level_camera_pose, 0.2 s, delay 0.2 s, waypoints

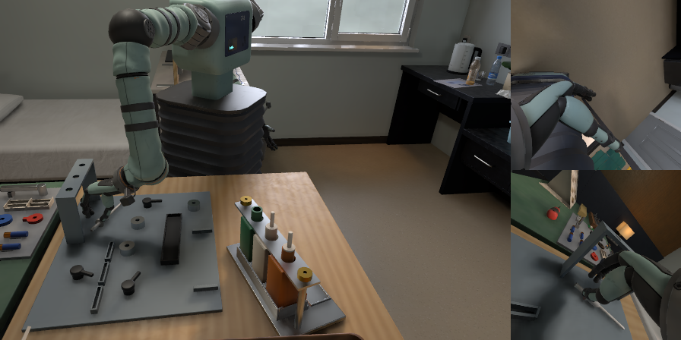R -360 531 726, -27 96 -1, -94 -26 21, 20, tips 13 23 104, 20 55 105, 5 55 105. L 113 657 1515, 53 10 -84, -17 -96 -22, 81, tips 13 10 103, 18 -89 104, 3 -90 105. Base. Camera 1469, 2 47 88, 100 -4 0
R410633431473596499406474521020t500500500i500500500m500500500 L528664629553510416483404478081t500500500i500500500m500500500 B500500500

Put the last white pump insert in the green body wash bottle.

R410634431m500500499 L528664629552510415483404479081
